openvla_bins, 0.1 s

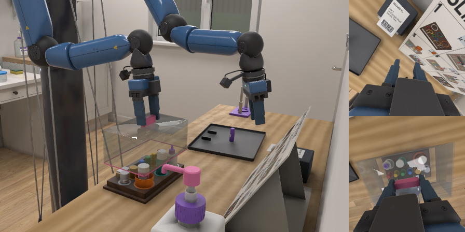R -78 7 1008, 9 97 22, -52 23 -82, 60. L 254 6 1023, 18 93 31, 5 31 -95, 37. Base. Camera 517, 4 -95 -30

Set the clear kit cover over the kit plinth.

128 138 131 128 126 128 136 128 128 128 128 128 128 100 128 128 128
